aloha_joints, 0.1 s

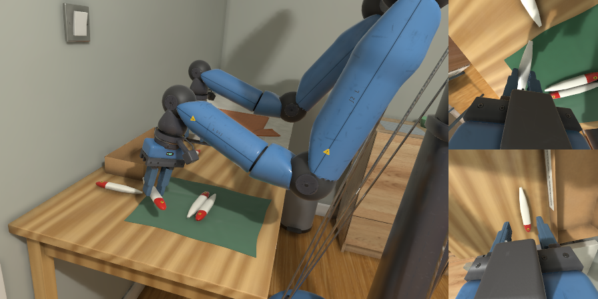R joints -6 26 83 0 -108 -85, 583 -166 858, 1 0 -100, 100 1 1, 54. L joints -5 8 105 -7 -102 -35, 518 207 842, 19 11 -98, -59 -78 -20, 23. Torso joints 660. Base. Camera 170 798 1220, 28 -89 -36, -94 -33 11
[-0.080, 0.145, 1.826, -0.124, -1.783, -0.609, 0.25, -0.098, 0.449, 1.452, 0.000, -1.892, -1.486, 0.58, 0.660, 0.000, 0.000, 0.000]

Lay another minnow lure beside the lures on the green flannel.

[-0.129, 0.062, 1.921, -0.137, -1.763, -0.714, 0.16, -0.080, 0.467, 1.424, -0.001, -1.891, -1.497, 0.58, 0.660, 0.000, 0.000, 0.000]
